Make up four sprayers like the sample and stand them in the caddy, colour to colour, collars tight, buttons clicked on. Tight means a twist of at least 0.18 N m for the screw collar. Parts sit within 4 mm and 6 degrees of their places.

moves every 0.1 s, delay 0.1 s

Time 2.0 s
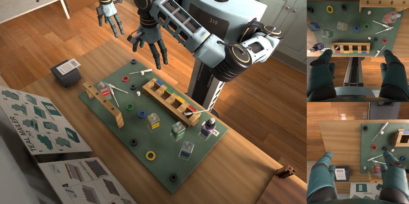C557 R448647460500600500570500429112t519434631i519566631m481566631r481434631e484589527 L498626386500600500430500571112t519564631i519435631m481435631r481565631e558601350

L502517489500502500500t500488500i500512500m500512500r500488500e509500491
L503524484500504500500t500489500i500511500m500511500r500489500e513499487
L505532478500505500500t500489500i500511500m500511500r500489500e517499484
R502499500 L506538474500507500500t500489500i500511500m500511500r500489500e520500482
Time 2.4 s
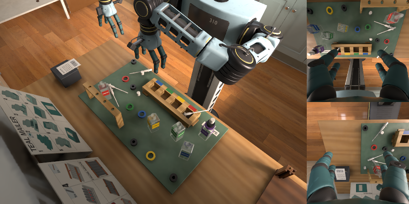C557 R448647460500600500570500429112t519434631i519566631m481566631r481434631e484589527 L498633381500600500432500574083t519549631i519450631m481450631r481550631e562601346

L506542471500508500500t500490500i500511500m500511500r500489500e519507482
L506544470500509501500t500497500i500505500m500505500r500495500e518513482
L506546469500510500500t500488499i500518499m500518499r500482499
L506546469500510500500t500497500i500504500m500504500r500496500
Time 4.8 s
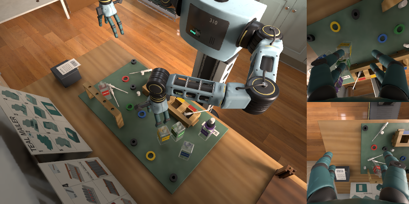C557 R448647460500600500570500429112t519434631i519566631m481566631r481434631e484589527 L507675344500600500460500592061t519539631i519461631m481461631r481539631e583618331

L520506473
L512504484
hold
hold
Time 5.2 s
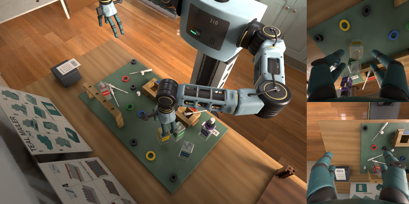C557 R448647459500600500570500429112t519434631i519566631m481566631r481434631e484589527 L512676337500600500463500593061t519539631i519461631m481461631r481539631e588618329

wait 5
L502499501
hold
hold
hold
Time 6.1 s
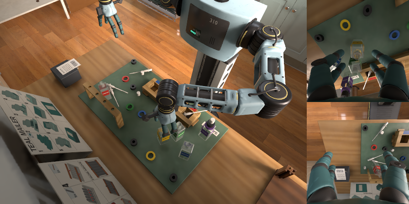C557 R448647460500600500570500429112t519434631i519566631m481566631r481434631e484589527 L512676337500600500463500593061t519539631i519461631m481461631r481539631e589618329

L502513499
L502527499
L502538499500499500500
L502539499
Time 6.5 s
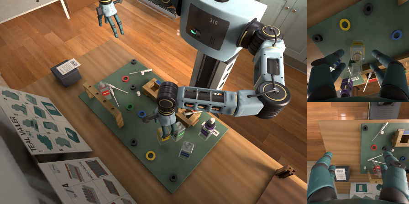C557 R448647460500600500570500429112t519434631i519566631m481566631r481434631e484589527 L513681337500600500463500593061t519539631i519461631m481461631r481539631e589619329

L502532499
L502523500
L501513501
hold
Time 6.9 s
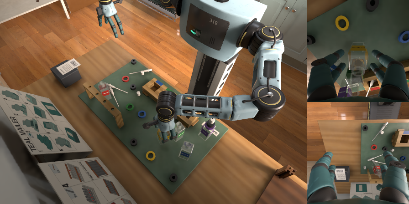C557 R448647460500600500570500429112t519434631i519566631m481566631r481434631e484589527 L513691336500600500462500592061t519539631i519461631m481461631r481539631e588625330

L501502500
Lt500494500i500506500m500506500r500494500
Lt500488500i500512500m500512500r500488500
Lt500488500
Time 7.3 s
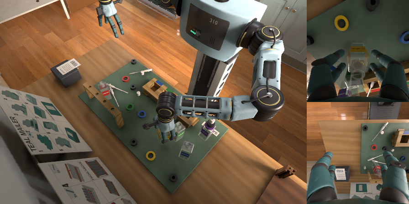C557 R448647460500600500570500429112t519434631i519566631m481566631r481434631e484589527 L513692336500600500462500592052t519534631i519466631m481466631r481534631e588625330

Lt500496500i500504500m500504500r500496500
Lt500495499i500508498m500508498r500492498
Lt500490497i500517495m500517495r500484495
Lt500484495i500525492m500524492r500476492
Lt500485496m500523493r500477493
Li500523493
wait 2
L499492498
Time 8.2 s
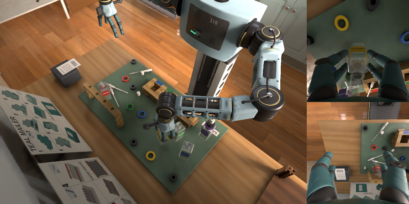C557 R448647460500600500570500429112t519434631i519566631m481566631r481434631e484589527 L513692336500600500462500592040t519527630i519471631m481472631r481528631e588625330

L495484495500499500500
L485476488500498500500
L476472485500496500500
L475472493500495500500
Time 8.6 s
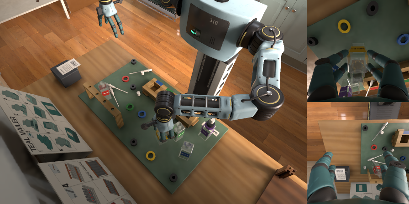C557 R448647460500600500570500429112t519434631i519566631m481566631r481434631e484589527 L509686333500600500460500592040t519527630i519471631m481472631r481528631e585623330

L480475508500494500500
L495480531500492501500
L509486551500489500500
L523492564500487500500e509493496
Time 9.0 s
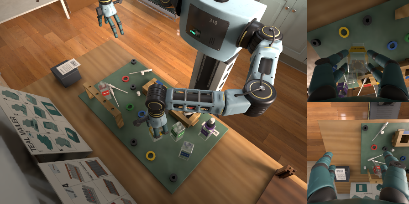C557 R448647460500600500570500429112t519434631i519566631m481566631r481434631e484589527 L505679340500600500453500588040t519527630i519471631m481472631r481528631e581620332

L532496571500485500500e510496496
L540500573500485500500e510497496
L544501572500485500500
L547502568501486499500
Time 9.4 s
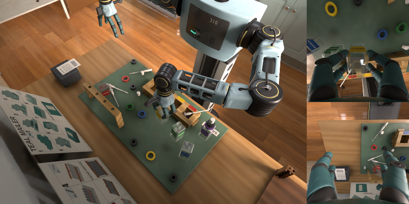C557 R448647460500600500570500429112t519434631i519566631m481566631r481434631e484589527 L515679362499600499439500579040t519527630i519471631m481472631r481528631e585619330

L548502562501488499500
L542502551501491499500
L534501538501494499500
L522501523
